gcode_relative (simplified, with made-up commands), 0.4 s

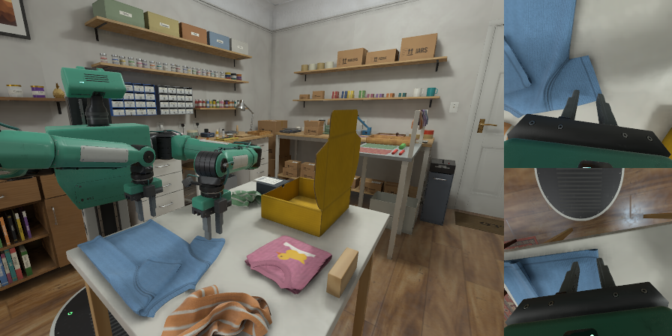R 345 56 41, 0 0 -100, -18 98 0, 33. L 601 163 42, -1 0 -100, -17 99 0, 33. Base. Camera 1152 -174 401, -72 64 -25, 66 75 0

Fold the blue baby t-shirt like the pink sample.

T1 G91 G1 X-0.1 Y-0.2 Z-1.5 A-0.5 B-0.4 C0.0 S32.9
T2 G91 G1 X-0.5 Y1.1 Z-2.6
